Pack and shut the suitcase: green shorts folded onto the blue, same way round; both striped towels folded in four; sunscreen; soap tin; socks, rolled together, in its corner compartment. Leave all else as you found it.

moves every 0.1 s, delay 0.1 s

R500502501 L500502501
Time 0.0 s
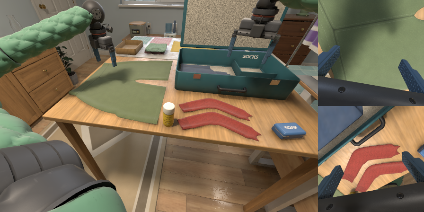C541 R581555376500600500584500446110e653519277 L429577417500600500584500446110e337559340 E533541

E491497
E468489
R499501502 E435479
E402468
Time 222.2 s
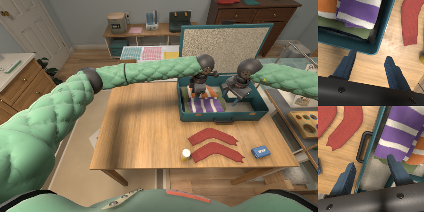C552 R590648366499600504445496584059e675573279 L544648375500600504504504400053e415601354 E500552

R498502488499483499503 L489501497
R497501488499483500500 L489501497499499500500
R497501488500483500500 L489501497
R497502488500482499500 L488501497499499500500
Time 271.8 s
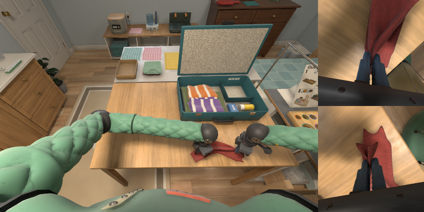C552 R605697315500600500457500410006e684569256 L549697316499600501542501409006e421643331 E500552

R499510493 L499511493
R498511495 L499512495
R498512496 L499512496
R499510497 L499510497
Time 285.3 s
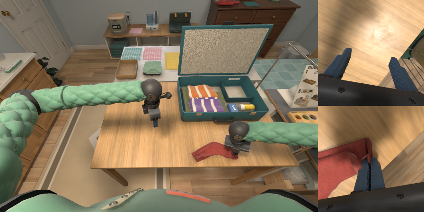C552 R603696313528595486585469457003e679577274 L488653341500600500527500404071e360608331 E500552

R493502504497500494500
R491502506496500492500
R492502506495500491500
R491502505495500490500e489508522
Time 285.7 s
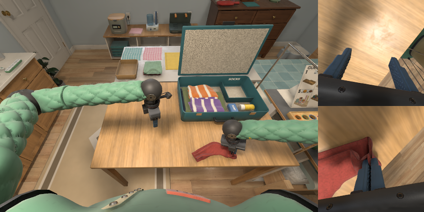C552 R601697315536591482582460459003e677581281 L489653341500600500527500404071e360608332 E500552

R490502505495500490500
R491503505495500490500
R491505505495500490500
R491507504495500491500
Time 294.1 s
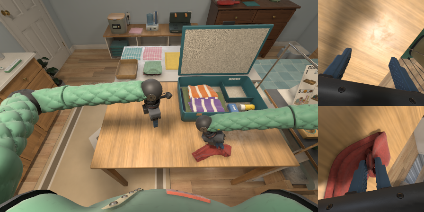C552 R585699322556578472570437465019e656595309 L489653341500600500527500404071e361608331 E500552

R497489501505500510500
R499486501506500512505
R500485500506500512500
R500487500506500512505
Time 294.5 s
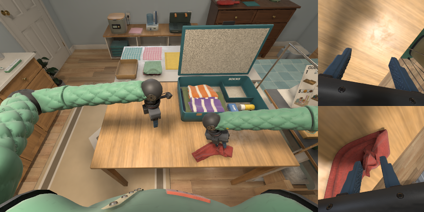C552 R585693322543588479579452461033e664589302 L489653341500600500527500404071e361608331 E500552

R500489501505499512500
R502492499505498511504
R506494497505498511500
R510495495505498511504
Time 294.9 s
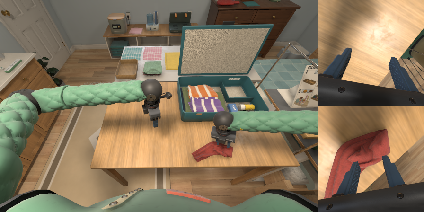C552 R586688321527595487586470459042e672582290 L489653341500600500527500404071e360608331 E500552

R513496495505498510500
R513497494504499509504
R512499494503499508500
R508500496503499506500
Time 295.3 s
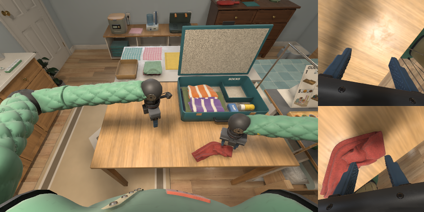C552 R592686319513599494590486460050e680575274 L488653341500600500527500404071e360608332 E500552

R504500499
R500501501500500501500
hold
hold
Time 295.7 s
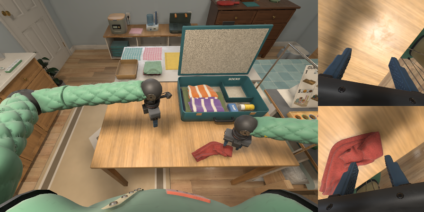C552 R594686319508600497591491460050e683572268 L488653342500600500527500404071e360608332 E500552

R502505500500500501500
R506509499501501502500
R508512498502501504500
R508514499502501505497
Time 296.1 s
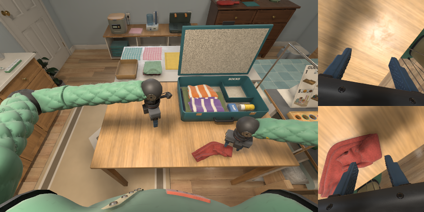C552 R596688318506600498591494459050e683572266 L489653341500600500527500404071e360608332 E500552

R507517500502501505500
R506519500502501505500
R503519500502501505500
R501519501502501504500
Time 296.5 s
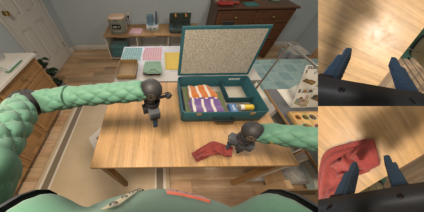C552 R599696317498600501591502458047e684571261 L488653341500600500527500404071e360608332 E500552

R500519501e500500498
R499518501501501501500
R499516501
R499512500500500501500
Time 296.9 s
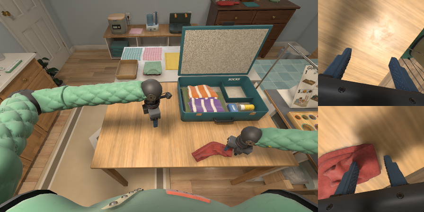C552 R599704317495600503590506457047e684573263 L488654341500600500527500404071e360609332 E500552

R499507501
hold
hold
hold
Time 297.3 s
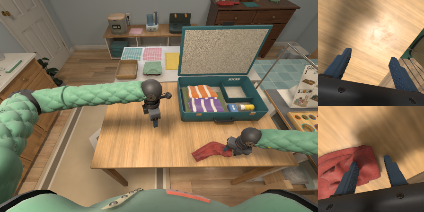C552 R599705318493600503590508457047e684574263 L489654342500600500527500404071e361609332 E500552

R499504501499500499494
R498504501
R497504502499500499493
R496505502
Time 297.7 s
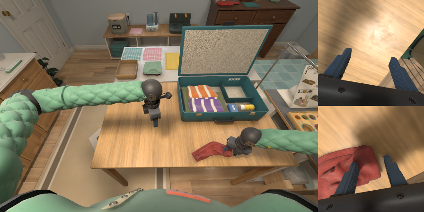C552 R599705318493600503590508457041e684574263 L489654342500600500527500404071e361609332 E500552

R497505501499500498493
R496505502
R497505501499500498493
R497505501
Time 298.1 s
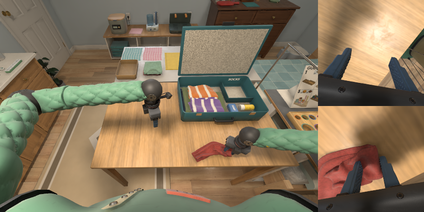C552 R598705319494600503590507457028e683575264 L489654342500600500527500404071e361609332 E500552

R497505501499500499493
R497505501
R498505501499500499493
R497505501
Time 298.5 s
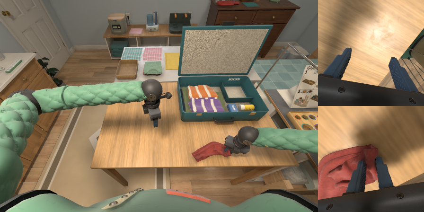C552 R597705319494600503590507457015e683575265 L489654342500600500527500404071e361609332 E500552

R497506501499500498495
R497506501
R497505501499500499497
R497506501
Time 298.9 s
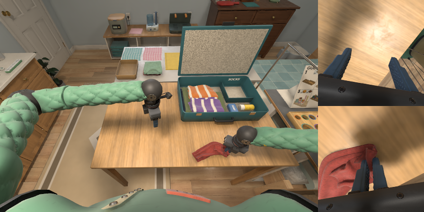C552 R596705320495600503590505457005e683576267 L489654342500600500527500404071e361609332 E500552

R498506501500500499497
hold
hold
R498502501498500498504
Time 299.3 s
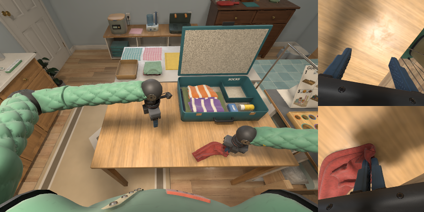C552 R596705320496600503590505457005e682576267 L489654342500600500527500404071e361609332 E500552

R497497501497500496500
R497494501497500494500
R497492501497500493500
R496491500496500493500
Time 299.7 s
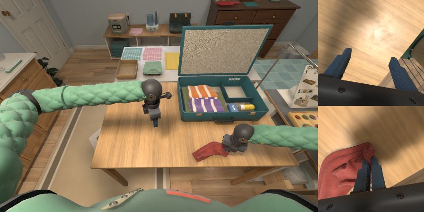C552 R595702319502600499590498457005e681577269 L489654341500600500527500404071e360609332 E500552

R495491500496500492500
R494491502496499491500
R492491504495498490500e494502517
R490492505495498489500e492504521
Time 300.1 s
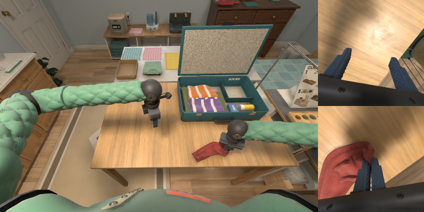C552 R593698319514599494590485458005e679579274 L488654341500600500527500404071e360609331 E500552

R489494505495498488500e489507524
R490498504494498488500
R490500505495498489500
R489501505495497489500
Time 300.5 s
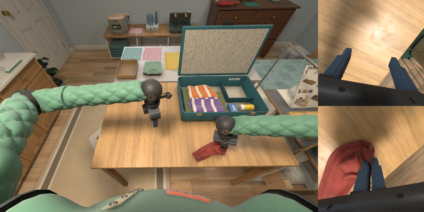C552 R590695321531594487587466463005e673583288 L489653341500600500527500404071e361609332 E500552

R489501504495496489500
R489502503495496489500
R489502503496497489500
R490502503497497490500
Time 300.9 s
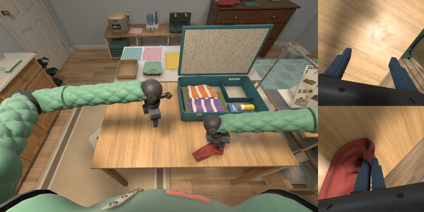C552 R585696322546587483582451470005e664589301 L489653341500600500527500404071e361609331 E500552

R490504503497497490500
R490506503497497490500
R490506503497497491500
R492507502497497492500
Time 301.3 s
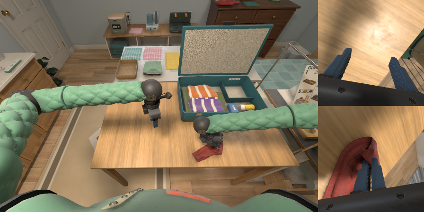C552 R581697323560578482575438476005e655594311 L489653341500600500527500404071e361609331 E500552

R493507502497497493500
R495505502
hold
hold
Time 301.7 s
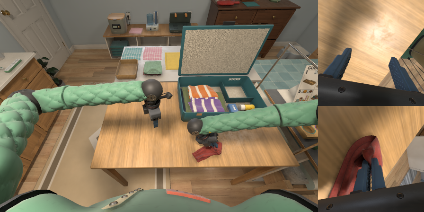C552 R580699324566573482570431480005e649599317 L489653341500600500527500404071e362609331 E500552

R497502501500498499500
R495502501500497499500
R494502501499497499500
R494502501499497499500
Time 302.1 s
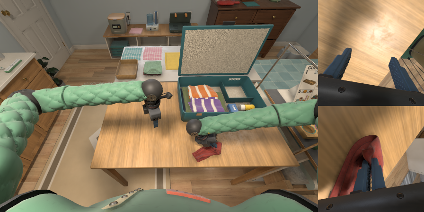C552 R578699324567572483570431482005e647599318 L489653341500600500527500404071e361609331 E500552

R496502500500498499500
R498501500
hold
hold
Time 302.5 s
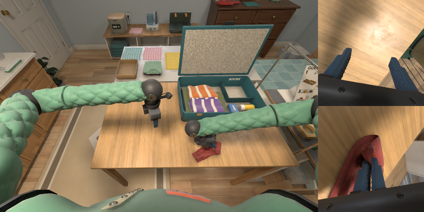C552 R578699323568572485570430484005e646600319 L489653341500600500527500404071e361609331 E500552

R499501501500500500511
hold
hold
hold
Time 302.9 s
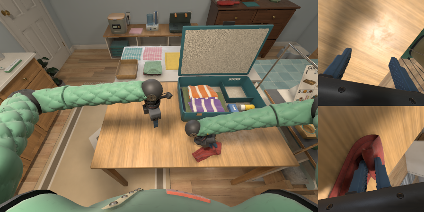C552 R578699324568572485570430484016e646600319 L489653341500600500527500404071e361609331 E500552

hold
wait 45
R498501501500500500503
R495499502500499501500
R491496502500499502506
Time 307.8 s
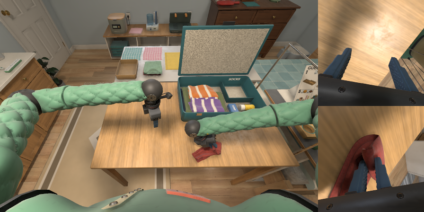C552 R577699323568572485570431484017e646600319 L489653341500600500527500404071e361609331 E500552

R487496502501499504500
R485497502501498507503
R489496501501497509500
R494494501502497510505
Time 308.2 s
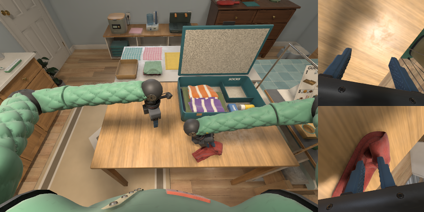C552 R572697324562578488576437485025e646599319 L489653341500600500527500404071e361609331 E500552

R497490501502498512500
R498487501502498513505
R498486502502497513500
R499487501502498513507
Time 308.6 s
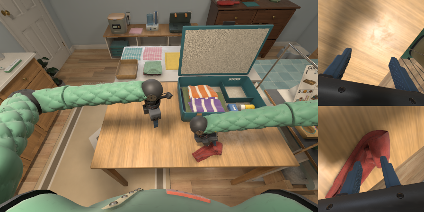C552 R571692324547588493587452487035e654594314 L489653341500600500527500404071e361609332 E500552

R500489501502498513500
R502491501502498513507
R506494500501498513500
R509495500501498513507
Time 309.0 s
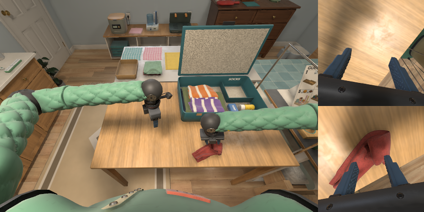C552 R572687324529596497595471489049e664587303 L489653341500600500527500404071e361609331 E500552

R511495500501498512500
R512496500501498511504
R512498500501499510500
R510499500501499508500
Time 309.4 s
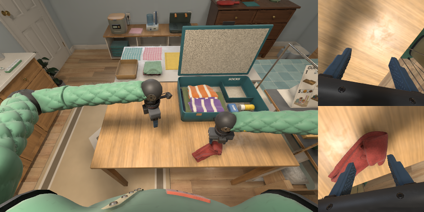C552 R577685324512599499599488491060e673580289 L489653341500600500527500404071e360609331 E500552

R506500501500499505500
hold
R499502501500500500500
hold
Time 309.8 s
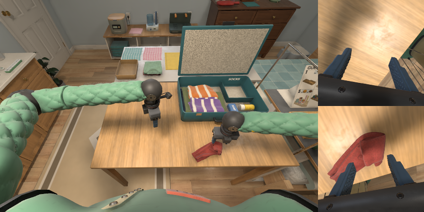C552 R579684324505600500600495492060e677576281 L488653341500600500527500404071e360609332 E500552

R499501501
R500502501500500500497
R502505500500501502497
R505509499500503505500
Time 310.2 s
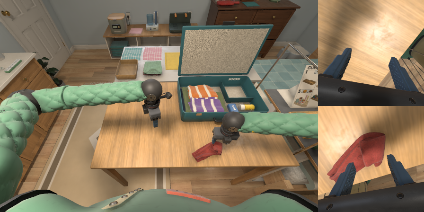C552 R580685324505600500600495492059e678576281 L489653341500600500527500404071e361609331 E500552

R508512499501504508500
R510514499502505510493
R509516499502506511500
R506518500501505511500
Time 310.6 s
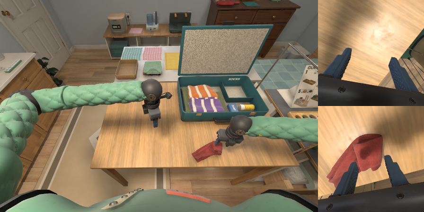C552 R584690323492600502599508485050e681574273 L488653341500600500527500404071e360609331 E500552

R503520500501504509500
R501521501501503507500
R499520501501501505500e502499494
R499519501501500503500
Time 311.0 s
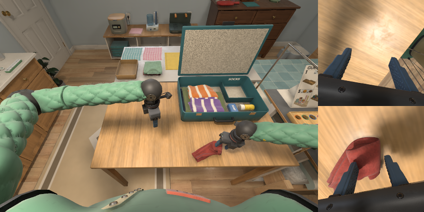C552 R585698323480598504596520480050e682574268 L488653341500600500527500404071e360609332 E500552

R499515501500500502500
R499512500500500502500
R499507500
hold
